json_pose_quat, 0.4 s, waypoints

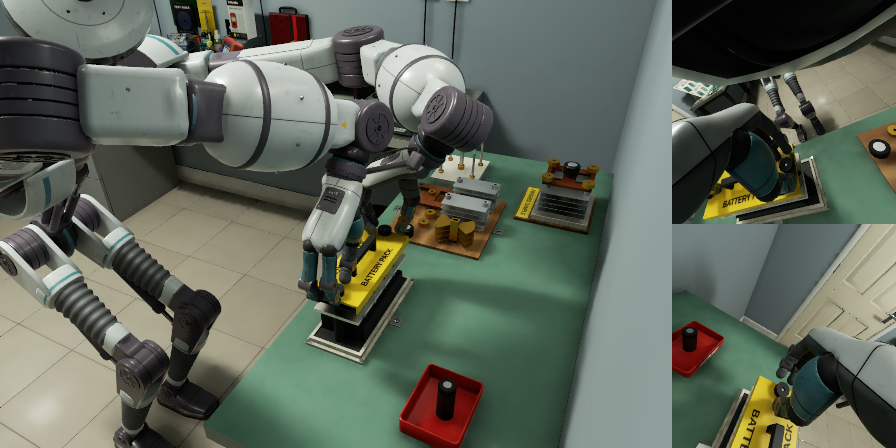R 725 -111 139, 0 0 -100, -11 -99 0, 31, tips 21 33 153, 34 84 155, 9 84 154. L 732 80 140, 0 0 -100, 99 17 0, 32, tips 22 -32 153, 34 -85 155, 9 -84 155. Base. Camera 1040 -680 674, -40 74 -54, 89 45 -5
{"right": {"position": [0.725, -0.111, 0.139], "rotation": [0.001, 0.999, -0.053, 0.000], "gripper": 0.031, "thumb": [0.021, 0.033, 0.153], "index": [0.034, 0.084, 0.155], "middle": [0.009, 0.084, 0.154]}, "left": {"position": [0.732, 0.080, 0.140], "rotation": [0.001, 0.646, 0.764, 0.002], "gripper": 0.032, "thumb": [0.022, -0.032, 0.153], "index": [0.034, -0.085, 0.155], "middle": [0.009, -0.084, 0.155]}, "base": [0.000, 0.000, 0.000]}

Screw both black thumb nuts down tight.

{"right": {"position": [0.724, -0.111, 0.142], "rotation": [0.000, 0.949, 0.316, 0.000], "gripper": 0.032, "thumb": [0.022, 0.032, 0.154], "index": [0.034, 0.085, 0.155], "middle": [0.009, 0.085, 0.154]}, "left": {"position": [0.730, 0.081, 0.143], "rotation": [0.001, 0.321, 0.947, 0.002], "thumb": [0.022, -0.031, 0.153], "index": [0.034, -0.085, 0.154]}}
